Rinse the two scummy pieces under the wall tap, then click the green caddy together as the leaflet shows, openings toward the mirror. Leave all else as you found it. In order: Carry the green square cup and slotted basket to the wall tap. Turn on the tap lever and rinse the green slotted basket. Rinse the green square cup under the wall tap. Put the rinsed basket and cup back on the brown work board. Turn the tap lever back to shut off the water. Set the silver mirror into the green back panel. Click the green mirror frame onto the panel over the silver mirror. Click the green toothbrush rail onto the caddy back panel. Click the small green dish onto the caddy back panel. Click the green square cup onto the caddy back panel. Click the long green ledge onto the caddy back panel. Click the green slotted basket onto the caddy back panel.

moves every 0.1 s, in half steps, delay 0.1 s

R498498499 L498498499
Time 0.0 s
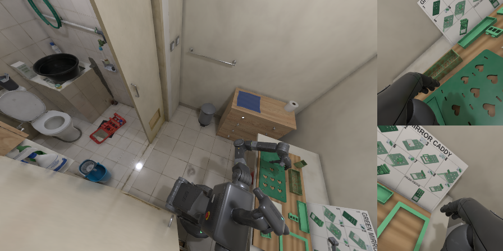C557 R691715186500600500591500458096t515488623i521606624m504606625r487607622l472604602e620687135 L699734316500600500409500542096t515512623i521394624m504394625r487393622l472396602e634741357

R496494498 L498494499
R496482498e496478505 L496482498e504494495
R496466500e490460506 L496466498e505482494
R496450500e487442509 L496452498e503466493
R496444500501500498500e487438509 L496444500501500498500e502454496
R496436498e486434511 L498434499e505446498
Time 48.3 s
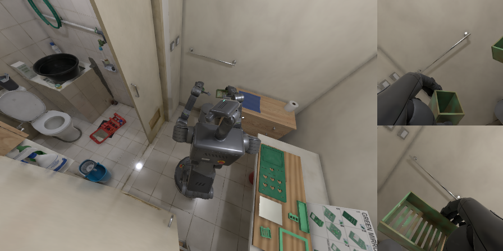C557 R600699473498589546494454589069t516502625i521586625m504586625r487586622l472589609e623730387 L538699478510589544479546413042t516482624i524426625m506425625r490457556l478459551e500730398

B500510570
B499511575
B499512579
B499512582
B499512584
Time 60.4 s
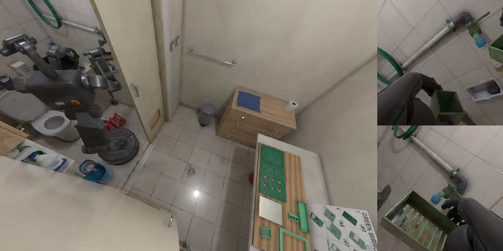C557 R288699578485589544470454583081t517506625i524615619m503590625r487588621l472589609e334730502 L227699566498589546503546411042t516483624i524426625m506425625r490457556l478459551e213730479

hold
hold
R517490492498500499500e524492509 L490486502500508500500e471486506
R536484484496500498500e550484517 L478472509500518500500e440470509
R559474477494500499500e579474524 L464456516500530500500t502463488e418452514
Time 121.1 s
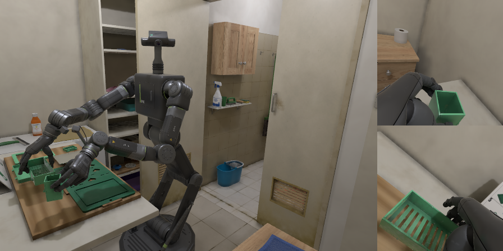C515 R349619486501600498430499429083t516505625i522618617m503589625r487588621l472589609e369571585 L390612442430557457449502586042t515483624i524426625m506425625r490457556l478459551e477609521

R496562506e506502498 L498564502
R500544504e506500496 L498544504
R500528502e508498494 L500530504
R500512502 L500514504
hold
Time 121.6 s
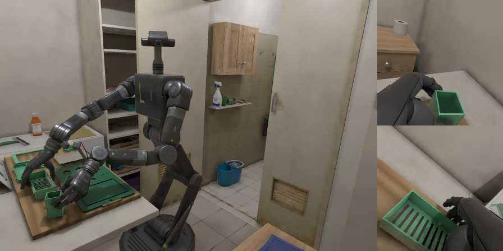C515 R348632487502600498430500429083t516505625i522618617m503589625r487588621l472589609e370572584 L389625442430557457449502586042t515483624i524426625m506425625r490457556l478459551e478610523

hold
hold
R502500502 L500498502
R502502502 L500500502502500500500
R502504502498498500500e498494498 L500502500
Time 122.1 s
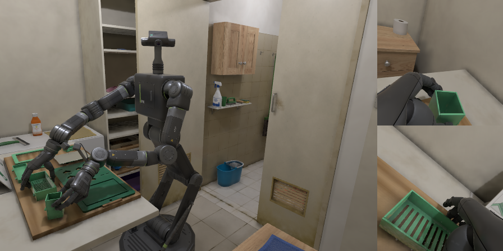C515 R348632487502600498430500429083t516505625i522618617m503589625r487588621l472589609e370572584 L389626442430557457449502586042t515483624i524426625m506425625r490457556l478459551e478610523

R502504504e494490498 L500502500
Re494490498
R500506504500500500500 L498500502
hold
hold
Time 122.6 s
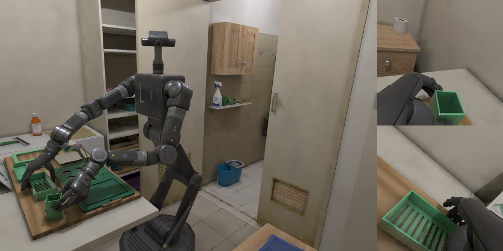C515 R348633486501600496431498428083t516505625i522618617m503589625r487588621l472589609e370570584 L389627442430558458449501586042t515483624i524426625m506425625r490457556l478459551e478610523

hold
hold
hold
L500500502
hold
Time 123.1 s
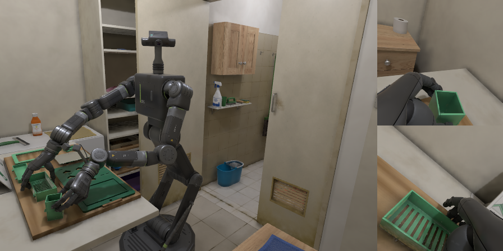C515 R348633486501600496431498428083t516506625i522618617m503589625r487588621l472589609e370570584 L389627442430558458449501586042t515483624i524426625m506425625r490457556l478459551e478610523

hold
Rt498511500i500495502m500494500r501496500 Lt501480496i499509499m500509498
Rt499500500i500501500m500499500r500499500 Lt499500500i500501500m500501500
Rt500499500m500501500r500501500l500501500 Lt500501500i500499500m500499500
Rt500499500i500504498m500502500r500502500l500502499 Lt500501500i500498500m500499500
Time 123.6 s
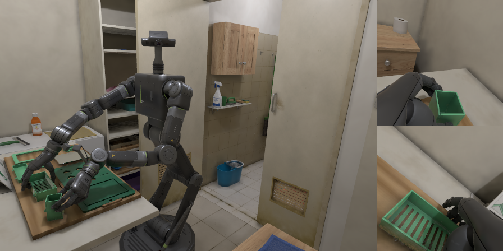C515 R348633486501600497431498428085t516504625i522618618m503590625r487589621l472589609e370570584 L389627442430557458449502586045t515485624i524426626m507424625r490457556l478459551e478610523

Rt500499500i500503499m500502500r500503500l500503499 Lt500501500i500498500m500498500
Rt500498500i500503499m500503500r500503500l500504499 Lt500501500i500497500m500497500
R502498504t500491500i500497502m500507500r500509500l500507497 Lt500507500i500492500m500492500r500502504l500500502
Rt499492500i499489506l500508497 Lt500509500i500489500m500489500r500501504l500501503
Rt499495500i499486507m501504500 Lt500507500i500492500m500492500r500502507l501502506
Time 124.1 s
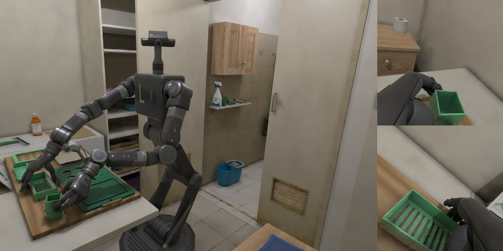C515 R348634486501600497431499428096t516497625i522620618m503596625r487597622l473593608e370570584 L389627442430558458449501586057t515490625i524419626m507418625r490458558l478459552e478610523

Ri499487506 Lt500502500m500497500r500500504
Rt500501500i499489504 Lr500500503l500500503
Ri500492502 Lr500500502l500500502
Ri500495501 Lr500500502
hold
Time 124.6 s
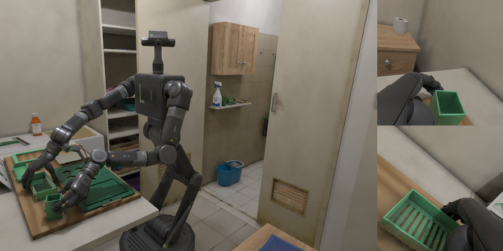C515 R348634486501600497431499428089t515495625i521600626m504598625r487599621l472599605e370570584 L389627442430558458449501586066t515494624i524413626m507413625r490459564l478460558e478610523

R500488502i500499500 L504486506r500501501l500500501
R500472502e488480500 L512468510r500501501
R500452502e482474503 L521446515r500501501
R500440504e478470505 L529432519
R502442504498498500500e480476505 L527434519
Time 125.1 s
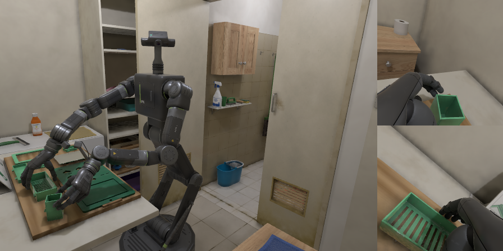C515 R348628486501600497431499428088t515495625i521599626m504598625r487599621l472599605e367567585 L392621444430557458449501586066t515494625i524413626m507413625r490460566l478461559e481611523

R500452502 L523446515
R500470502 L514462509
R500484502
hold
hold
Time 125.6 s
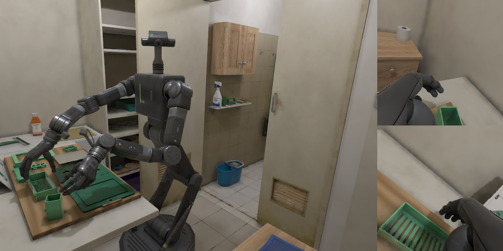C515 R349620486501600496431498427088t515495625i521599626m504598625r487599621l472599605e364564586 L396611446430558458449501586066t515494625i524413626m507413625r490460566l478461559e483611522

L500496504500500500500
L500496504
hold
Lt500502500i499497500m499505499
Lt500507500i496491500m498522490
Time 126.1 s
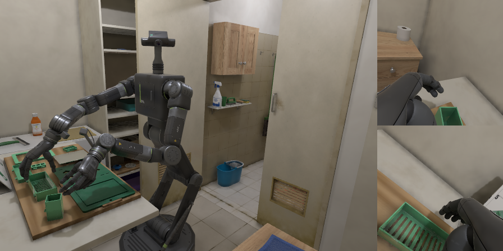C515 R349620486501600496431498427088t515495625i521599626m504598625r487599621l472599605e364564586 L396611446430558458449501586066t515494625i524413626m507413625r490460566l478461559e483611522

Lt500514499i494485499m499536472
Lt500515499i493485498m500535460
Lt500511498m501520462
Lt500505499m500507478
Lm501501492
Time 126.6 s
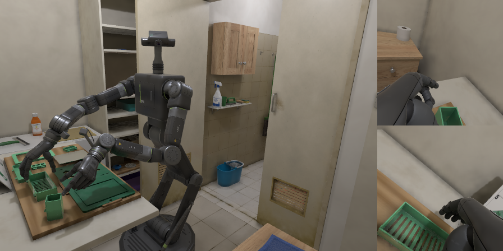C515 R348621486501600496431498427088t515495625i521599626m504598625r487599621l472599605e364564586 L396611446430558458449501586071t515511623i516394624m505455584r490460566l478461559e483611522

Lm501500497
hold
Lm500500499
Rt500498500i499502500m500489499r500495500
Rt500496499i497504499m500467489r500472496l501486504
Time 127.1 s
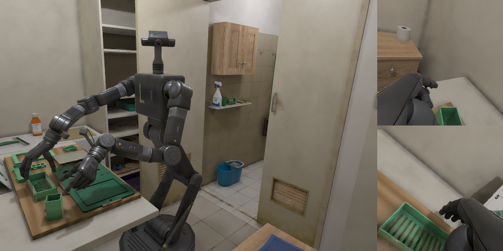C515 R349621486501600496431498427088t515495625i521599626m504598625r487599621l472599605e364564586 L396611446430558458449501586072t515512623i516394624m506456574r490460566l478461559e483611522

Rt500494499i495505499m501451467r501448477l505457499
Rt500495499i496504499m502460453r503450452l507442475
Ri497503499r505473454l505458454
Rr502493474l504485459
Rm500499495r500500490l500500480
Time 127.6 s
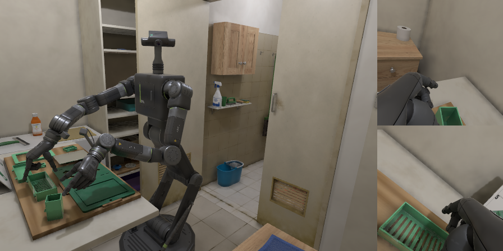C515 R349621486501600496431498427071t515488623i516605624m506544578r490540573l478537572e364564586 L396611446430558458449501586072t515512623i516394624m506456574r490460566l478461559e483611522

Rm500500498r500500495l501501493
Rl501501497
R498498512 L496498512500504498500
R493500536498502498500 L489502534500512494500
R487502569496502496500 L480506563498522490500
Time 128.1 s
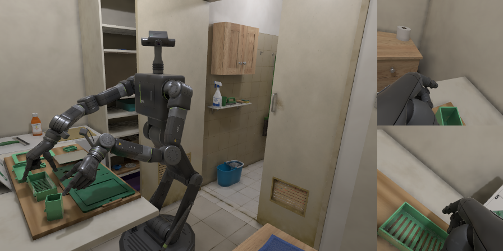C515 R349620486501600496431498427071t515488623i515606624m506543575r490540566l479539559e364564586 L395611446430558458450501586072t515512623i516394624m506456574r490460566l478461559e483611522

R478504603492502492500 L470510593497532486500e520508509
R475506627492502490500 L460512616497538482500e522508509
R473510641492502488500 L457514628497544480500e518506507
R473510643490502488500 L455516634497546480500e510506510
R474510645490502488500 L455516634497548480500e502504508
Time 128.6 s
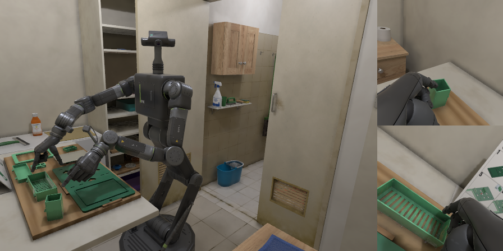C515 R343622513507599490430498429071t515488623i515606624m506543575r490540566l479539559e346570618 L387615471429567478478508597072t515512623i516394624m506456574r490460566l478461559e487613525

R474510645490502488500 L455516632497548480500e492502506
R474510645491502486500 L453516632497548478500e484500505
R472510645491502486500 L453516634497548478500e474498503
R473510643492502488500 L453516632497548480500e466498505
R474512645492504488500 L453516632499548480500e458496506
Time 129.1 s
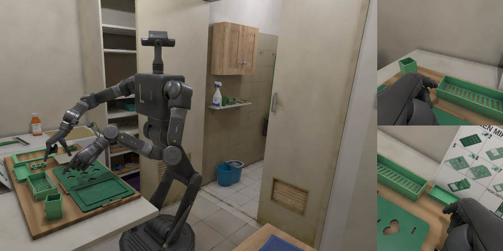C515 R336625547517597481428499431071t515488623i515606624m506543575r490540566l479539559e342567655 L375620504439579502518511598072t515512623i516394624m506456574r490460566l478461559e483613527

R475510643490504488500 L453518632499548480500e450494510
R475508635490502490500 L453516632497548478500e442490512
R479506621492502490500 L455518632497548478500e437490516
R482506601494502492500 L455514628497546480500e433488519
R489504574496500494500 L460514612499540482500e437486520
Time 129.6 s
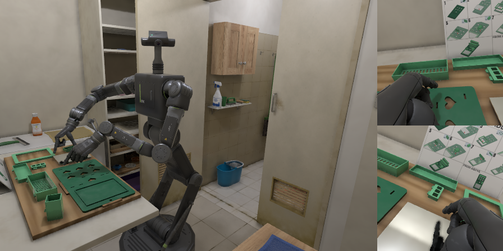C515 R330627576523594474426499432071t515488623i515606624m506543575r490540566l479539559e348558680 L365625533456588520553507585072t515512623i516394624m506456574r490460566l478461559e472612529

R492502550496500496500 L466510593499534486500e445486520
R497500524 L477508569500526490500e457488518
L484506547500518494500e470492513
L493502524
R502498498
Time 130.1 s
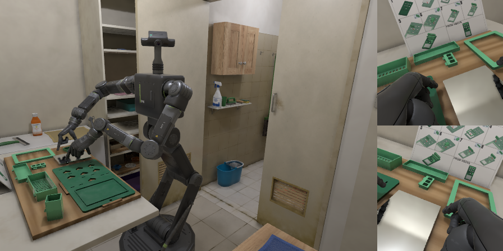C515 R328628588526592471426499433071t515488623i515606624m506543575r490540566l479539559e351553688 L358628555473592528573500568072t515512623i516394624m506456574r490460566l478461559e461609533

L502498500500500500500
hold
hold
hold
R504498498 L504498498
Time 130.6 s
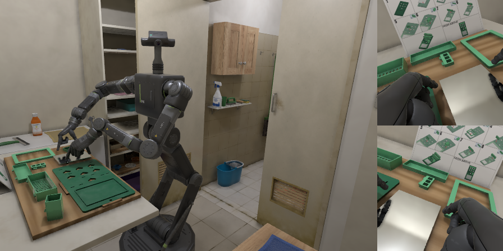C515 R328628588526592471426500433071t515488623i515606624m506543575r490540566l479539559e351553688 L357628556474592529574500567072t515512623i516394624m506456574r490460566l478461559e460609534

R504500496 L504498496
L504498496
hold
hold
R504504498 L502504500
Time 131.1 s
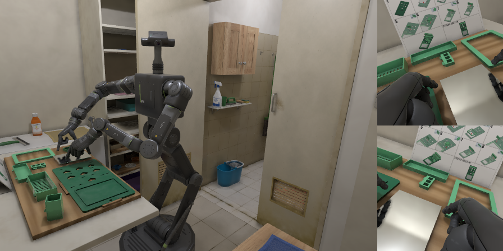C515 R328628587526592471426500433071t515488623i515606624m506543575r490540566l479539559e351553688 L357628555474592529574500567072t515512623i516394624m506456574r490460566l478461559e460609533

R506510496 L500512500
R506520494 L498522502
R504524496 L498526502
R504528498 L500528502
R504528498 L500528502
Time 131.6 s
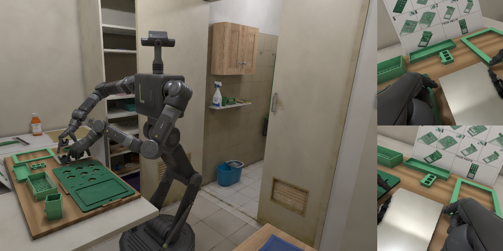C515 R329633586526592471426500433071t515488623i515606624m506543575r490540566l479539559e351556686 L357632556474592529574500567072t515512623i516394624m506456574r490460566l478461559e461610535

R508518492 L496520506
R510508490 L492510510
R512500490 L492500510
R510500492
R508498492 L498498506
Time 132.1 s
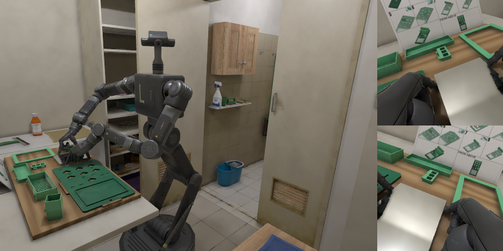C515 R330636585526592471426500433071t513488623i514606623m506543575r490540566l479539559e350558685 L356636557474592529574500568073t513513623i514394623m506456574r490460566l478461559e461610536

R508498492500498498500t503499500i502499501 Lt504500500
Ri503499501 L498498504
Rt504499500 Lt506499501i503501501
Rt505500500i504499501
R508492494t506500500 L500492504t507499501
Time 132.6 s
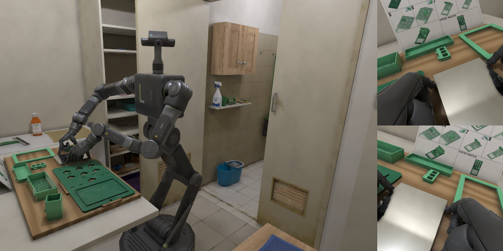C515 R330636585526592472426500433072t512488623i513606623m506543575r490540566l479539559e350558684 L355636557474592528574500568073t512513622i513394623m506456574r490460566l478461559e460610536

R508482494i504499501 L500482504t507498501i504500501
R512468490t506499500i504499501 L502468502t507498501
R515458485t507500501 L506456496t507498501
R529458471i504499501 L517458481t507498501i504499500e503492478
R542468452t508500500 L533470465e521496465
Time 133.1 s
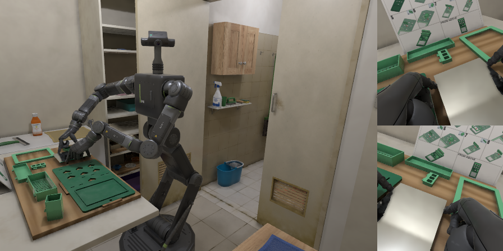C515 R331631584526592472426500433072t513487623i514606623m506543575r490540566l479539559e350556685 L356631556474592528574500568072t514513623i514396624m506456574r490460566l478461559e460609534

R557482434 L546484446t507498501
R567492421i504498501e482536451 L554492436
R571494417t507500501 L559494432t508497501i504498500
R573494415t508501501 L561494430
R573496417i504499501 L561496430
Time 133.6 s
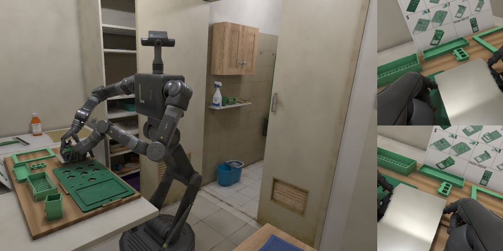C515 R343628570526592472426500433072t514487623i515605624m506543575r490540566l479539559e347564674 L369629541474592528573500568072t514513623i515395624m506456574r490460566l478461559e474609523

R575496417 L559496430
R575496417 L561496430t508498501e568486453
R575494415t508500500 L561494430e570480453
R575496415i504498501 L561494428t509498501
R575494415t508500500e504540406 L561496430
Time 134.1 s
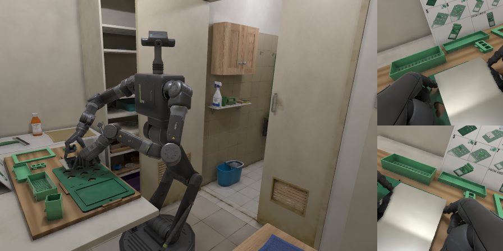C515 R358628552526592472426501433072t515488623i515606624m506543575r490540566l479539559e346576657 L384628523474592528574500568072t514512623i515394623m506456574r490460566l478461559e491606513

R575496415e508538402 L561496430
R575494417e514536401 L561496430t510498501
R575496417t506501500i503498501e520536401 L559496432
R575494417e526532401 L559496432
R575496417e530528401 L559496432
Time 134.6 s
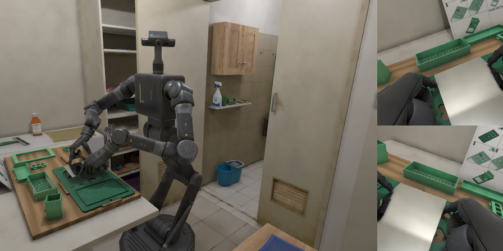C515 R373628533526592472426500433072t515488623i516606624m506543575r490540566l479539559e350584635 L399628505474592528574500568072t515512623i515394624m506456574r490460566l478461559e509597505

R575494419t505501500e536524401 L561496432i503501501
R575496419t504501500e538518402 L559496432
R575494419 L559494432
R573496421t504501500i503497501 L557496432
R573494421 L557496434
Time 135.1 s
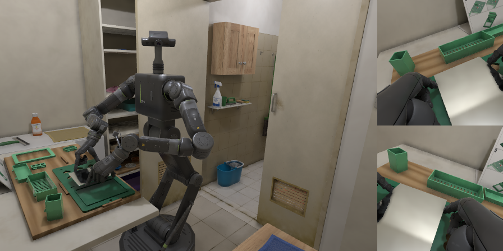C515 R388628515526592472426501433071t513488622i515606623m506543575r490540566l479539559e359588614 L414628487474592528574500568072t516512623i515395624m506456574r490460566l478461559e524586500

R569494425t503501500e551502416 L554496438i503499500
R561494434t506501500e547496424 L548496444
R552498446498498500500t502502500i504496501 L538498454t507497501
R542504458t506503501i504495502 L529504469
R533510473t507503501i504493502 L517510483
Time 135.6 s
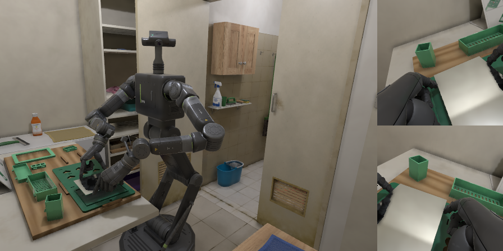C515 R401629500526592472426500433070t511489622i515606623m506543575r490540566l479539559e369589599 L427629472474592529574500568072t517512623i515394624m506456574r490460566l478461559e532577499

R521516485t503503501i504492503 L506514496
R514514493t507502501i504491503 L498514504t506498500
Rt504501501i503492503
R508498500i503493502 Lt504498500
Rt505501501i503493502 Lt506498500
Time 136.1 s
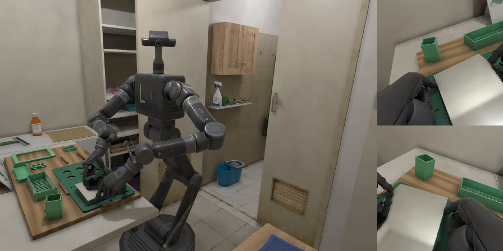C515 R403632497526592471425500433066t514491623i516599626m506543575r490540566l479539559e371590598 L429632469474592529574500568072t517512623i515394624m506456574r490460566l478461559e533577499

Rt505501500
Ri503496501
Rt506501500i502497501 Lt506498500
Rt506500500 Lt506497500
Rt505500500
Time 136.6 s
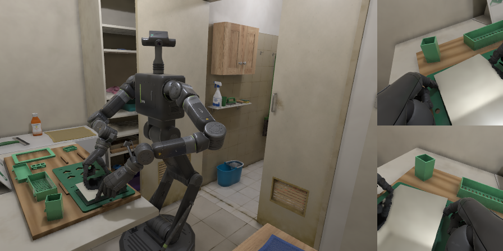C515 R403632497526592471426500433064t516491623i516597626m506543575r490540566l479539559e371590598 L429632470474592529574500567071t516511622i515394624m506456574r490460566l478461559e533577499

Rt503500500i502498500 Lt504497501
Lt501497501
Ri502499500 Lt503497501
Rt502500500 Lt501497501i502501501
Ri501499501 Lt504497501
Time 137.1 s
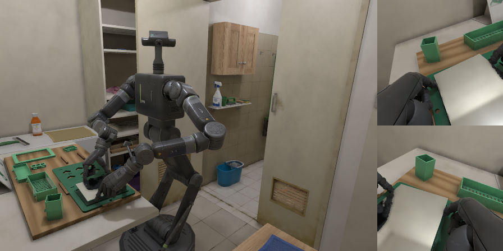C515 R403632497526592471426500433064t516491623i516597626m506543575r490540566l479539559e371590598 L429632469474592529574500568071t514511622i515394623m506456574r490460566l478461559e533577499

Lt502497501
Lt505498501
Rt503500500i502498500 Lt503498501
Lt505498501
Ri502499500 Lt504498500
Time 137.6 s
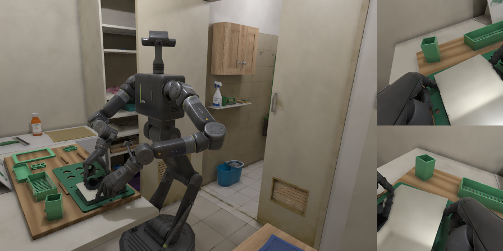C515 R403632497526592471426500433064t516491623i515597626m506543575r490540566l479539559e371590598 L429632470474592529574499568071t513511623i515394624m506456574r490460566l478461559e533577499

Ri502500500 Lt506498500
Lt505497500
Rt503500500i502499501 Lt503497501
Ri502498501 Lt504497501i503502501
Lt505498501
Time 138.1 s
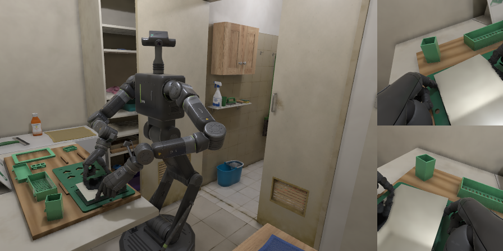C515 R403632497526592471426500433064t516492623i515598626m506543575r490540566l479539559e371590598 L429632470474592529574500568071t514511622i515394623m506456574r490460566l478461559e533577499

Rt503500500 Lt505498501
Lt502497501
Lt505497501
hold
Lt503498501
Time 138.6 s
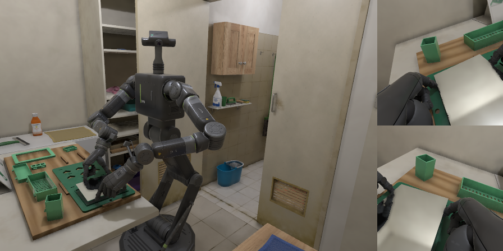C515 R403632497526592471426500433063t516492622i515597626m506543575r490540566l479539559e371590598 L429632470474592529574500568070t514511622i515395624m506456574r490460566l478461559e533577499

Lt505498501
hold
Lt504497500
Lt505497500
Lt504497501i504502501
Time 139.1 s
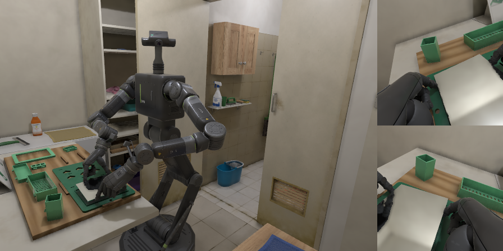C515 R403632497526592471426500433063t516492622i515597626m506543575r490540566l479539559e371590598 L429632470474592529574500568071t514511622i515395624m506456574r490460566l478461559e533577499

Li503503501
Lt502497501
Lt505497501i503504501
hold
Lt503498501i503505502
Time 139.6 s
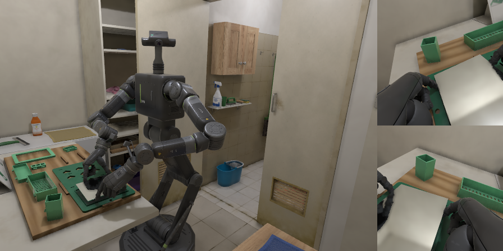C515 R403632497526592471426500433064t516492622i515597626m506543575r490540566l479539559e371590598 L429632469474592529573500568069t514510622i515396624m506456574r490460566l478461559e533577499

Lt505498501i503506502
Li504507502
Lt504498500i503507502
Li503506502
Li503507502
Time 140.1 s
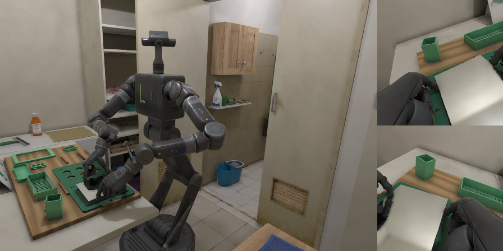C515 R403632497526592471426500433064t516491622i515597626m506543575r490540566l479539559e371590598 L429632469474592528573500568068t515511622i515399625m506456574r490460566l478461559e533577499

Lt504498501
Ri502500500 Lt502498501i503506502
Lt503498501
Li503506501
Lt504498500i503505501
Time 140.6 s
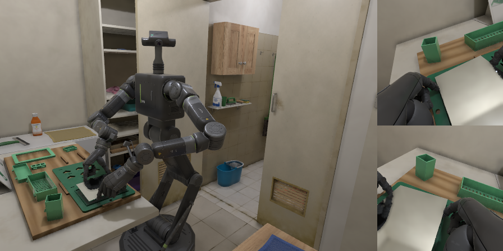C515 R404632497526592471426500433063t516491622i515596626m506543575r490540566l479539559e371590598 L429632469474592528573500568066t516510623i515402626m506456574r490460566l478461559e533577499

Lt506499500
Lt506499500i503503501
hold
hold
Lt503499500
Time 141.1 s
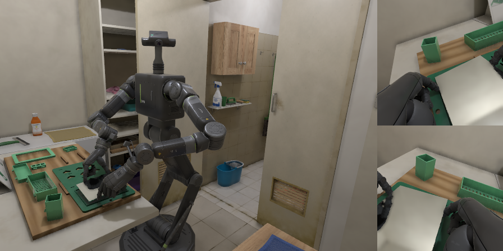C515 R403632497526592471426500433063t516491622i515596626m506543575r490540566l479539559e371590598 L429632469474592528573500568065t518509623i515403626m506456574r490460566l478461559e533577499

Lt502499500i503503501
Ri502499500
Ri502499501 Lt502499500
Li503503501
Ri502499501
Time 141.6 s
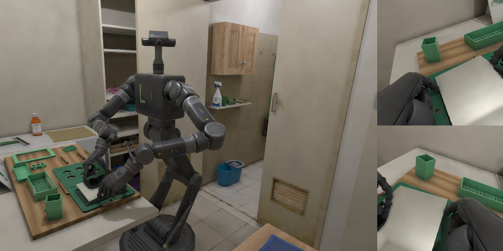C515 R403632497526592471426500433063t516491622i515596626m506543575r490540566l479539559e371590598 L429632469474592528573500568064t517509623i515403626m506456574r490460566l478461559e533577499

hold
Ri503499500 Lt502499501i503502501
Ri503500500
Ri503501500
Ri502501500 Lt503500500
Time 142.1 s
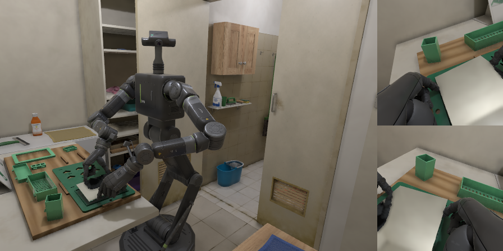C515 R403632497526592471426500433063t516491622i516596626m506543575r490540566l479539559e371590598 L429632469474592528573500568064t516509623i515402626m506456574r490460566l478461559e533577499

Ri502501500 Li504501500
Li503501500
Li503500500
hold
hold
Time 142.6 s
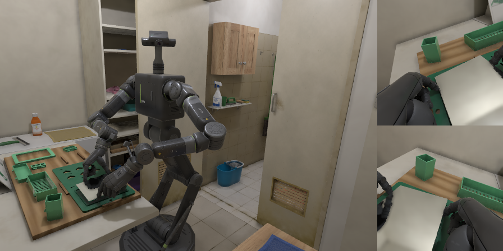C515 R403632497526592471426500433064t516491622i516597626m506543575r490540566l479539559e371590598 L429632469474592528573500568065t516509623i515401625m506456574r490460566l478461559e533577499

hold
Li503502501
hold
hold
Li503502501
